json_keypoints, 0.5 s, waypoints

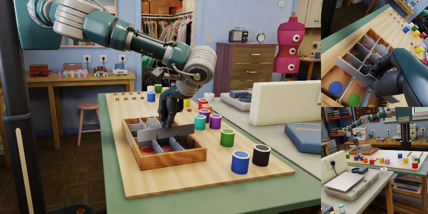R 345 -559 113, -6 7 -100, 0 100 7, 0, tips 15 40 124, 24 55 125, 5 52 125, -10 43 56, -22 42 51. Base. Camera 45 -1166 369, 40 87 -29, 91 -41 1
{"arm": {"points": [352.2, -567.0, 232.5, 345.4, -568.6, 112.3, 345.5, -548.6, 113.7], "thumb": [14.5, 40.4, 124.3], "index": [23.5, 55.2, 125.2], "middle": [5.4, 52.4, 125.3], "ring": [-9.8, 43.2, 56.1], "little": [-22.0, 42.2, 50.7]}, "base": [0.0, 0.0, 0.000]}

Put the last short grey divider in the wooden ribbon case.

{"arm": {"points": [358.8, -567.3, 213.5, 347.6, -568.8, 93.7, 347.5, -548.9, 95.1], "thumb": [13.8, 52.0, 120.3], "index": [22.8, 51.5, 123.9], "middle": [5.4, 45.4, 121.8], "ring": [-9.9, 43.0, 56.0], "little": [-21.4, 41.3, 51.4]}}
